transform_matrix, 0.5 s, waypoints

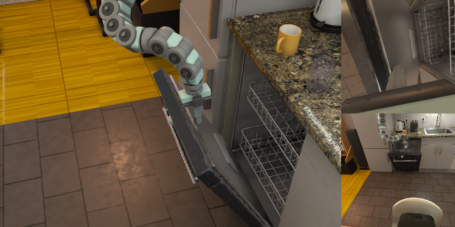R 257 300 710, -6 13 -99, -65 75 14, 0. Base. Camera 1392 694 1811, -68 -30 -67, -41 91 0
matrix: -0.760 -0.647 -0.062 0.257 -0.649 0.749 0.131 0.300 -0.038 0.139 -0.990 0.710; gripper: 0.000
base: 0.000 0.000 0.000

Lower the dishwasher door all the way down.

matrix: -0.756 -0.652 0.054 0.330 -0.653 0.758 0.011 0.215 -0.048 -0.027 -0.998 0.639
